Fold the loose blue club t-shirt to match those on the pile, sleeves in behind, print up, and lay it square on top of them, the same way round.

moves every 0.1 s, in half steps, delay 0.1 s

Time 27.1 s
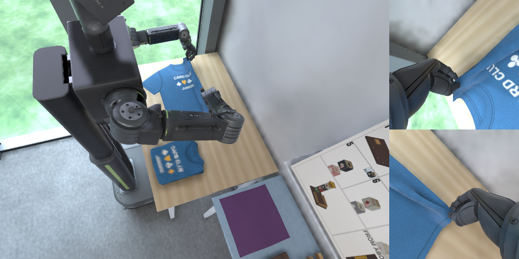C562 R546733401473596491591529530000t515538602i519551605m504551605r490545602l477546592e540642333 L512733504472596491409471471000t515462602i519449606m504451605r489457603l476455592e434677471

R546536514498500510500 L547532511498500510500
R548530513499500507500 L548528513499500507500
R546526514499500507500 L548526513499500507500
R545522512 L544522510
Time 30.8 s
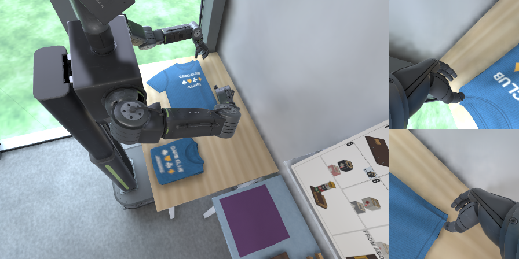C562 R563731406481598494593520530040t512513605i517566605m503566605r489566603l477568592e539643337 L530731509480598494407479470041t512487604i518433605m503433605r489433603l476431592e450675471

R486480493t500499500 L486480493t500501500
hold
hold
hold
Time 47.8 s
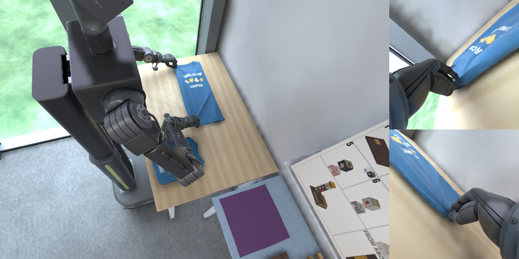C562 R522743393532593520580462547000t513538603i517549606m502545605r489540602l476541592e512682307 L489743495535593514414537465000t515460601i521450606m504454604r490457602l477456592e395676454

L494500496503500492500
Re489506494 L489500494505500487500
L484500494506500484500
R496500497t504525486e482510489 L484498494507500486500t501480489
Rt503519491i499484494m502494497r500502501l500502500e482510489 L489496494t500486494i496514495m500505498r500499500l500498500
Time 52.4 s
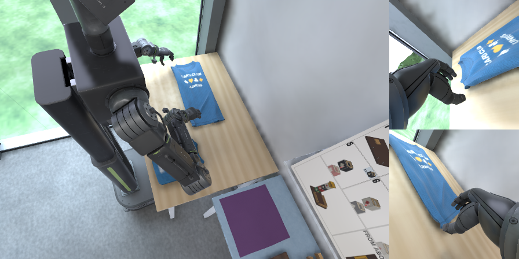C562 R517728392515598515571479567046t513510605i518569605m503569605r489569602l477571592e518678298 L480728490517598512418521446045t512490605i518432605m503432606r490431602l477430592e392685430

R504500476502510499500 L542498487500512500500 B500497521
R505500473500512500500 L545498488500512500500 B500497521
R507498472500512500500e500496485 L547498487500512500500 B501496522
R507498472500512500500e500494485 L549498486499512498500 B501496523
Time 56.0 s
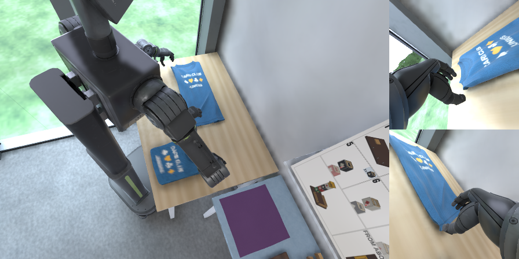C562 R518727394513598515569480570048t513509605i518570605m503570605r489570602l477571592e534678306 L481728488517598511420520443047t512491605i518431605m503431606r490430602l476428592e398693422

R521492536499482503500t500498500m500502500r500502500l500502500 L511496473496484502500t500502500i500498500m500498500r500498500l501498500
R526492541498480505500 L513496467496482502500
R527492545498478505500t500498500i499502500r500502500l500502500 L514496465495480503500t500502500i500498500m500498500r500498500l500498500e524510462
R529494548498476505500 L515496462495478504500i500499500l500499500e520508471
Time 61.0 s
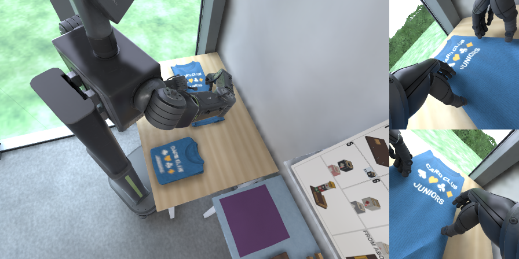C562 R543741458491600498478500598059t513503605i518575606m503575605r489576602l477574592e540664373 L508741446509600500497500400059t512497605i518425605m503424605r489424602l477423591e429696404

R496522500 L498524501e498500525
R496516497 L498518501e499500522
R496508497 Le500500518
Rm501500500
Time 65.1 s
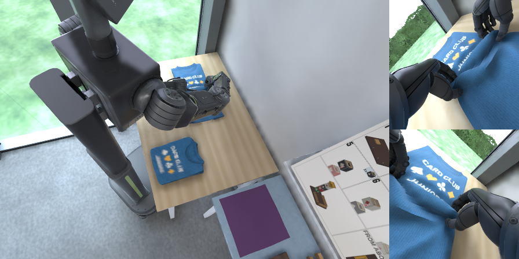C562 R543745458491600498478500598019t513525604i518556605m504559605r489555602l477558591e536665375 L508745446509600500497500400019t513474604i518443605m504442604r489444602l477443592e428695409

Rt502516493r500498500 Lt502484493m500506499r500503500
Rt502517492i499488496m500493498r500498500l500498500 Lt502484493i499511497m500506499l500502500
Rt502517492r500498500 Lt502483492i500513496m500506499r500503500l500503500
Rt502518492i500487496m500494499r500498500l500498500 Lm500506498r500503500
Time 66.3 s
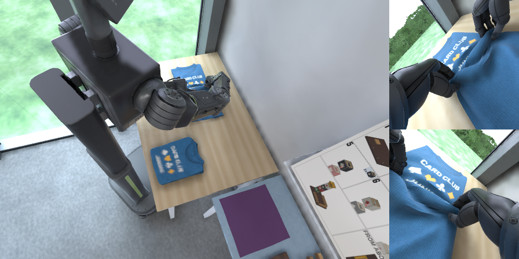C562 R543745458491600498478500598005t513535602i518552605m503553604r489549603l476550591e536665375 L508745446509600500497501400003t514463601i517448605m503448604r489450602l476450592e428695409

Rr500499500
Rt503522489l500499500
Rm501492498 Lm501507498
R498500496 L497502499
R498492496r501499499e499490503 L497494499e501490502
R498476496m500491497r501498499e497476504 L497478499e501476502
R499456498t503523488e501458502 L499458498e500458500
R499438498i499483494r500499500l501499500e507444497 L497440499m500507497e500448500
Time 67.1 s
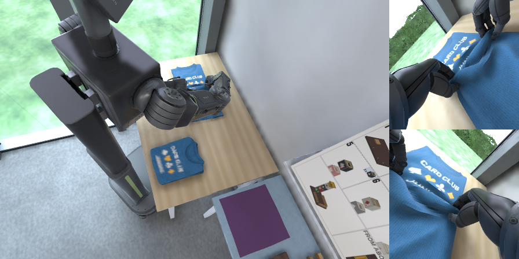C562 R543743458491600498478500598005t513534602i517552605m503552605r490548602l476549591e537662374 L508743446509600500497500400003t514463601i517448605m504448605r489451602l476451592e428693409

R498430496m501492497e509440496 L496432497t502479489e500444500
R496432497r500499500e505440497 L496434497e503442501
R496438497t503524488m501491497l500499500e498442501 L499440498r501502500e503442501
R496442497e497444504 L499444498e503442501
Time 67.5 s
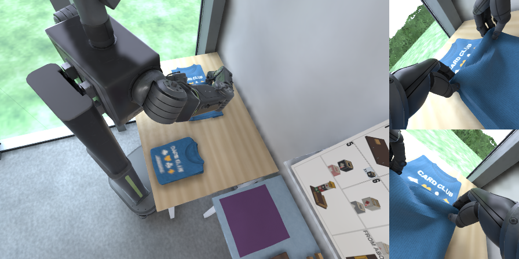C562 R543734458492600498478500598005t513534602i516551605m503552605r490547602l477548591e538655374 L508734446509600500497500400002t514463602i517447605m503448604r489451602l476451592e428686409

R498446496i501483493r500499500e494444505 L500446500i500517494l501501500e503442501
R496454497t504525487i501482493r500498500l500499500e485450511 L499456498e503442501
Ri500482493m500491496e485466511 L497472499
L497486499t502478488m500508497
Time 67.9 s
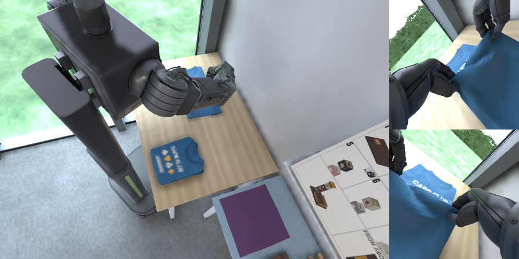C562 R543725458491600498478500598005t514534603i519551605m503552605r490547603l477547591e538646374 L508726446509600500497500400002t514463602i518448605m503448604r490451603l477451592e428677409

R497494499m500490496
hold
Lr500502500
hold
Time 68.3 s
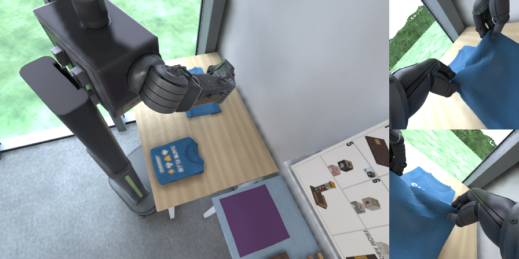C562 R543724458491600498478500598005t514534603i519551606m503551605r490545602l477547591e536644375 L508724446509600500497500400002t514463602i518448605m503449605r490452603l477452592e428674409

Rl500499500
Lr500502499
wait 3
R499490498 L499490498499502498500
R501482497 L499482498499506498500
R501472497 L499474498501508497500
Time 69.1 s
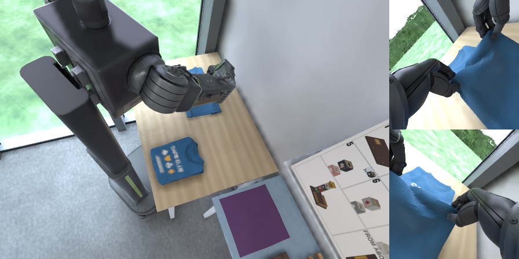C562 R543724458491600498478500598005t514534603i519551606m503551605r490545602l477546591e537644375 L508724446509600500497500400002t514463602i518448605m503449605r489452603l477452592e428674409

R501466497 L500468500500510496500i499517493
R501462497 L500462500500510496500
R503458496 L500458500500512496500
R503454496 L502454499499514494500e487502501
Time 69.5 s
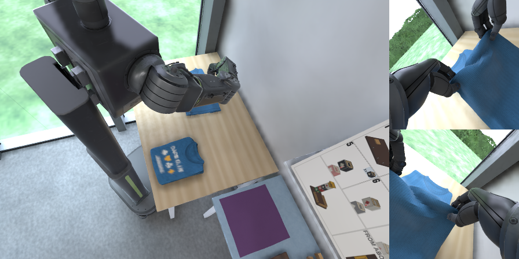C562 R544719458492600498478500598005t514534603i519551606m503551605r490545602l477546591e540642372 L508719446511599499492500400002t514463602i518448605m503449605r489452603l477452592e426674410

R503450496 L502450499499516494500e488502499
R503446496 L502448499498518492500e488502499
R504442498500502500500 L503444501498518492500e487502501
R505440497 L502442504498518490500e488500503
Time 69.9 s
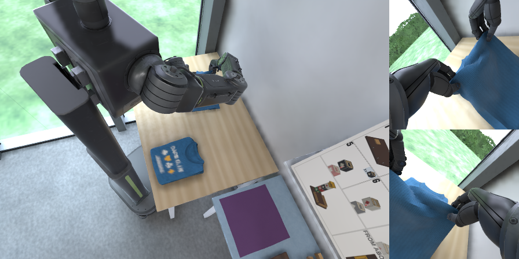C562 R545711458492600498478500598005t514534603i519551606m503551605r490545602l477546591e547637369 L509711446514599497483500402002t515463602i519448605m503449605r489452603l477452592e423675410

R505438497500504500500 L503440505498520490500e491500504
R505436496500506500500 L501438506498520490500e495500503
R506434493501508502500 L501436506500520491500e497500499
R507432490503512501500t503526486 L502432508502518490500e501500497
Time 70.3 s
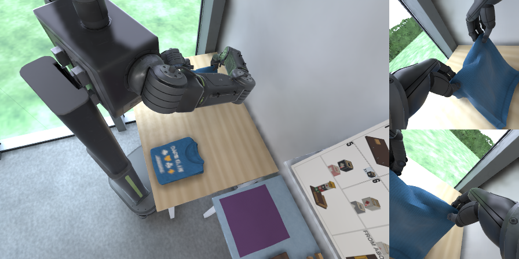C562 R546703458492600498480500598005t514534603i519551606m503551605r490545602l477546591e551633367 L509703447518598495473500404002t515463602i519448605m503449605r489452603l477452592e422675410

R507432486507516501500 L502432508504518489500e504500494
R508434483509520500500 L502436508507516490500e507500492
R506440480510520502500 L502442508507516492500e510500489
R506448475510522502500i498482492 L501448506509514496500e515500489
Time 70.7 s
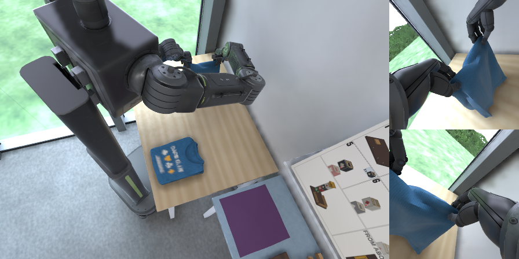C562 R547692456492600502488497599004t514534603i519551606m503551605r490545603l477546591e556627362 L510692448523597494464503407002t515463602i519448605m503449605r489453602l477452592e422675409

R505456473510522502500 L503456505510512498500t501478488l500501500e515500489
R504462470512522501500 L504462503510510498500e514500493
R503466468511522499500i496482493 L504466503510510498500e512498497
R502472466509522500500 L503472501511508499500
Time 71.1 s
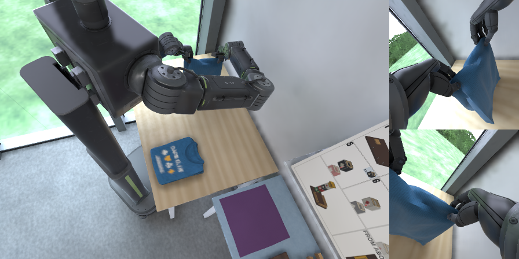C562 R549685453492599508501492600004t514534603i522550605m503552606r489546603l477546591e560624354 L511685449524597497458508410002t516463602i519448605m503449605r489453602l477452592e424675407

R500476467509522500500 L503474501511508499500
R500480467508520498500r500498499 L503480501512506501500
R499484470508518498500t503527486 L503484501512506501500
R500486471508516498500e504504465 L502488499510504502500
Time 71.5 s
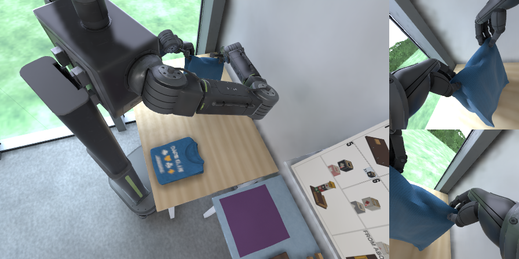C562 R550681448493599514513487598004t514534603i523550606m503552606r489546603l477546591e562625346 L512681450525597502454513412002t516463602i519448605m503449605r489453602l477453592e425675408

R499492474506514499500m501489495 L502490499509502500500
R499494483
Rl500499500
hold
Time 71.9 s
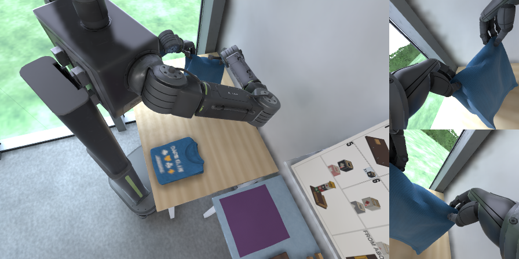C562 R550679444495598519521483596004t514534603i523550606m503552606r489545602l477546591e563625341 L512679450524597506452518414002t516463602i519448605m503449605r489453602l477453592e425675408

R497498499
hold
hold
hold
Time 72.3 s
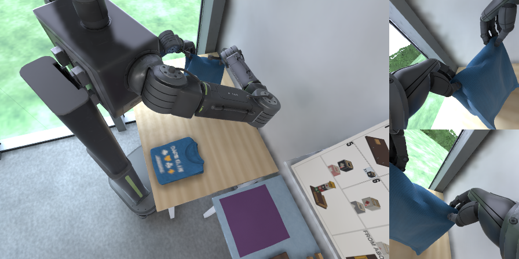C562 R550679443495598519521483596004t514534603i523550606m503552606r489545602l477545591e563625340 L512679450524597507452518414002t516463602i519448605m503449605r489453602l477453592e425675408

hold
hold
hold
hold
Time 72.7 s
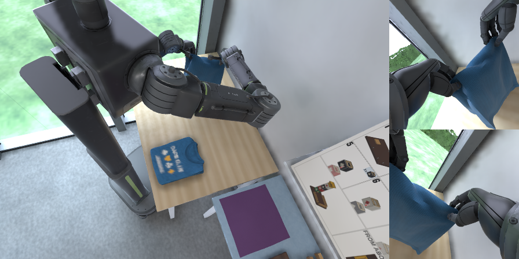C562 R550679443495598519521483596004t514534603i523550606m503552606r489545602l477545591e563625340 L512679450524597507452518414002t516463602i519448605m503449605r489453602l477453592e425675408

hold
hold
R498498496502502499500 L500498500500502500500
R499496494502504499500 L503496501500504500500
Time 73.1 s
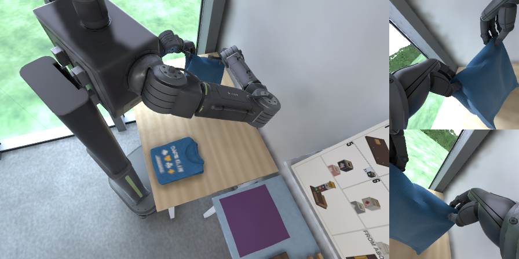C562 R550679443495598519521483596004t514534603i523550606m503552606r489545602l477545591e563625340 L512679450524597507452518414002t516463602i519448605m503449605r489453602l477453592e425675408

R504494489502508499500 L508496503502508499500
R507492486502512499500 L515494504503510501500
R510492484502516499500 L520492506504514500500
R511490482503518501500 L526490508504516500500
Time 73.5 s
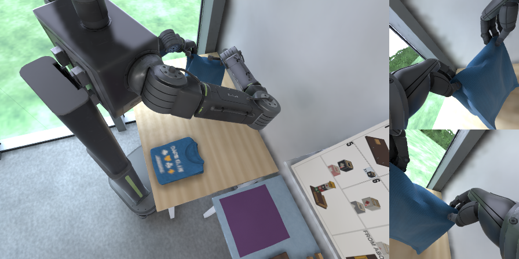C562 R551678442497598520526482595004t513534603i523550606m503552606r489545602l477545591e563626339 L514679450524597507448518416002t516463602i519448605m503449605r489453602l477453592e426674410

R513490476504520500500 L530488508504518500500
R516488473504522498500 L534486511504520500500
R516486473505524497500 L536486510506522499500
R518488472504526498500 L538486511506522499500
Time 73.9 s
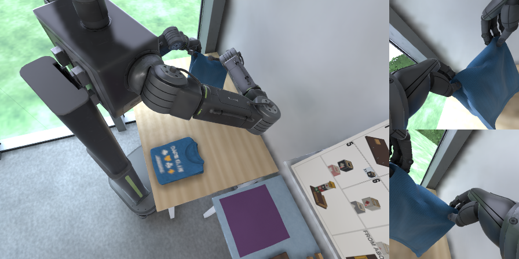C562 R554677438499598522536480591004t513534603i523550606m503552606r489545602l477545591e562627335 L520677452524597506440520422002t516463602i519448605m503449605r489453602l477453592e429673414

R518486472504526498500 L538486511506522499500i498518493
R518488472504526498500 L536486512506522499500e519486551
R517486475504524498500 L534486511504522498500e515484557
R515488475504524500500 L531488510504520498500r500501500e512482558
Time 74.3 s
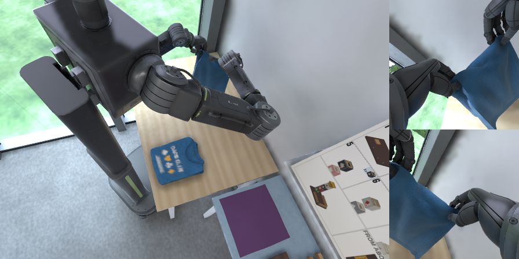C562 R557675434503597524549478585004t512535603i523550606m503553606r489545602l477545591e562629331 L526675454525597507431522431001t516463602i517447605m503449605r489453602l477453592e432672420

R512490479504520498500 L526488508504516498500e511482552
R509492481504518498500 L521490508504514498500e509482547
R506494484502512499500t505526486 L516492506502512499500m501507497e506484541
R504494489502510499500 L511494504502508499500e504486536
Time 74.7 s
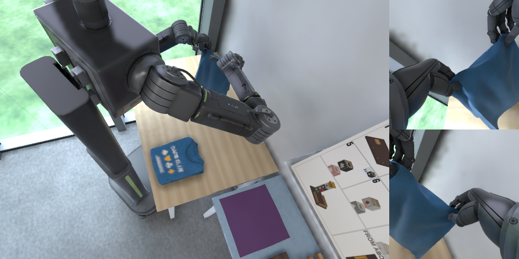C562 R560674431506597525558476578004t512535603i523550606m503553606r489545602l477545591e562629328 L531674455526596507425524438001t516463602i517447605m503450604r489453602l477453592e434669428

hold
hold
Rr500498500 L498498501500502500500
R497498499
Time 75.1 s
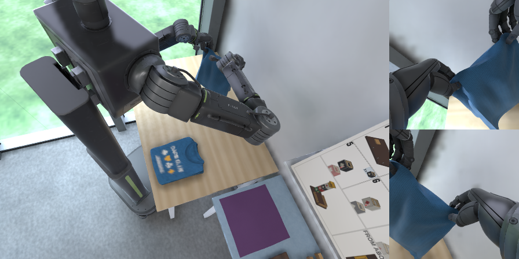C562 R561673430507596526560475576004t511535603i523550606m503553606r489545602l477545591e561630327 L532673456526596506424525440001t516463602i517447605m503450604r489454602l477453592e434667433

hold
hold
hold
hold
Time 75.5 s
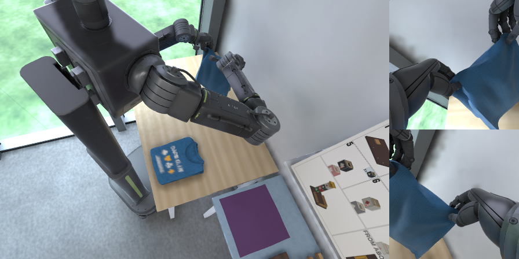C562 R561673430507596526560475576004t511535603i523550606m503553606r489544602l477545591e561630327 L532673456526596506423524441001t516463602i517447605m503450604r489454602l477453592e434667433

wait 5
B495499494
B486499482
B475498467
B464498454
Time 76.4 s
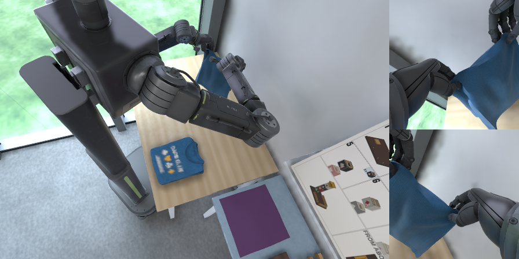C562 R561674423508597525563476574004t511535603i523549606m503553606r489544602l477545591e556629316 L534674450526597505421524444001t516463602i517447605m503450604r489454602l477453592e434667428

B455498443
B449498434
B446498430
B445498429
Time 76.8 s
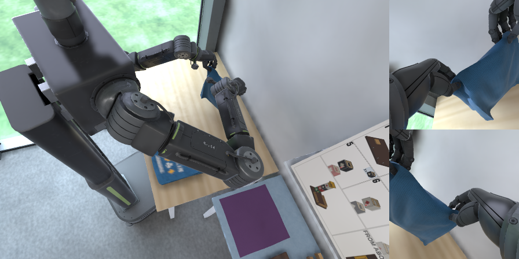C562 R558673390512596524573475563003t511535603i523549606m503553606r489544602l477545591e539629289 L535673420526596501413524456001t516462602i517447605m503450604r489454602l477453592e434668417

B447498432
B452498437
B459498446
B468498458
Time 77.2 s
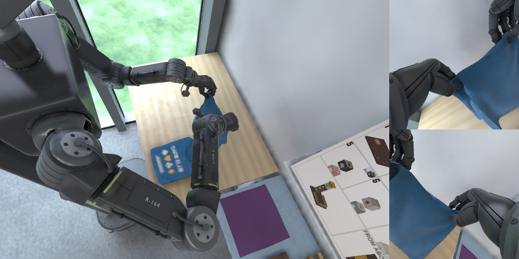C562 R547673348516596521585475547003t510535603i523549606m503553606r489544602l477545591e508630254 L531673383526596496406525475001t517462602i516447605m503450604r489454602l477453592e431667401

B479499472
B490499487
hold
hold
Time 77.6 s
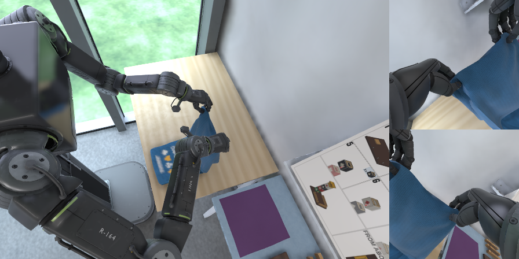C562 R539673331519596520589475539003t509535603i523549606m503553606r489544602l477545591e492630240 L526673367526596494404525484001t517462602i516447605m503450604r489454602l477453592e429667394

hold
hold
hold
hold
